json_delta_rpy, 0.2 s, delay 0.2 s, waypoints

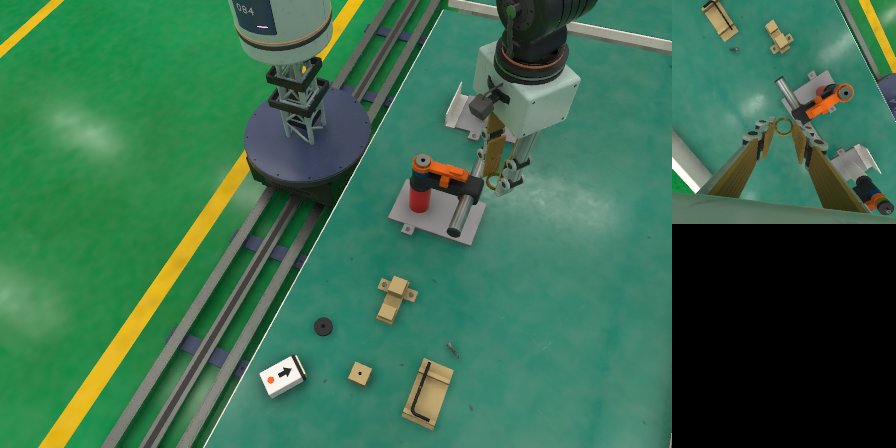R 528 762 201, 1 2 -100, -66 -75 -2, 35. Camera 1100 797 922, -44 -30 -85, -43 90 -9

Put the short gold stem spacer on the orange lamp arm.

{"arm": {"position": {"x": -9.0, "y": -83.1, "z": 16.8}, "rotation": {"roll": -1.0, "pitch": 0.6, "yaw": 17.4}, "grip": 0.18}}
